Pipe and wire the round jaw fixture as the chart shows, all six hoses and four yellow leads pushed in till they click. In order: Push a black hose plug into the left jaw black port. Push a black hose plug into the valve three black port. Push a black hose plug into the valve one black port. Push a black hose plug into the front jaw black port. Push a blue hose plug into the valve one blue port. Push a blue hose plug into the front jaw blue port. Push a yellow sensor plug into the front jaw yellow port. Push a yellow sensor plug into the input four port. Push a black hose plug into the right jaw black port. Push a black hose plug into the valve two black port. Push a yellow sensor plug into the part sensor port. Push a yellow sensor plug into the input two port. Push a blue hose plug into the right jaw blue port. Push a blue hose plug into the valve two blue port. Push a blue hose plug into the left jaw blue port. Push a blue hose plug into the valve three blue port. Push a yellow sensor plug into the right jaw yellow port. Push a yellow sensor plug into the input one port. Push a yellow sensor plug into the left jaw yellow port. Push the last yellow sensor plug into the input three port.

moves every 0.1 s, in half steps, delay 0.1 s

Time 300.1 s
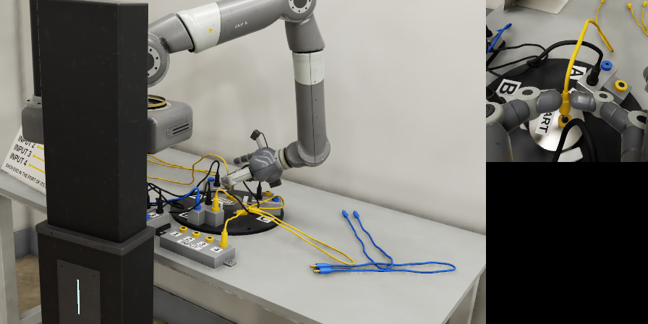C517 R496633644421547539544500590006t500483657i530598676m500512660r470607671e527505605

R503508500498500494500t500507497m500487493r500498501
R504512499496500493500t500507496i500499500r500497502
R501512502r500501499
R498512501
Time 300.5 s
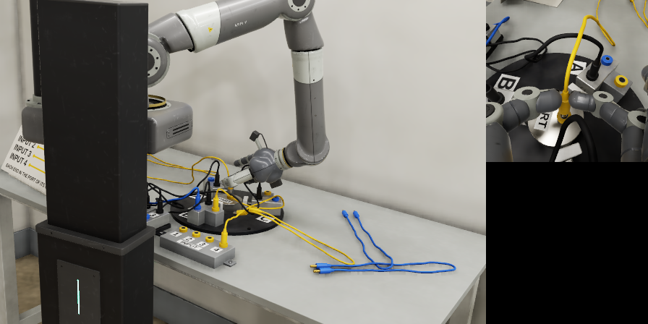C517 R497635644422550538544500590007t500482658i530596676m500512660r470602674e527505606

R497510500i500499500
R498506501
R502506499
R506508498
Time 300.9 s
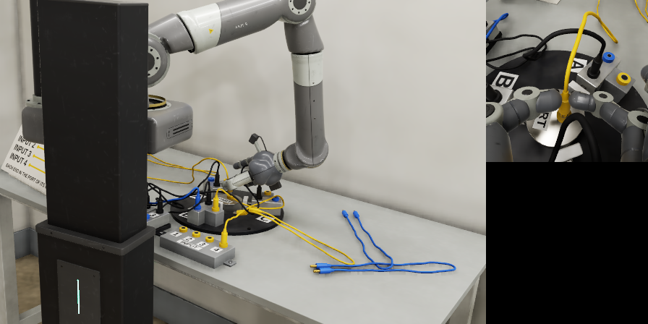C517 R496637644422550538544500590007t500482658i530595676m500512660r470603674e527507607

R512508495
R513508494t500509495m500485491
R509510495t500511494m500482489
R505510496t500513493m500480487
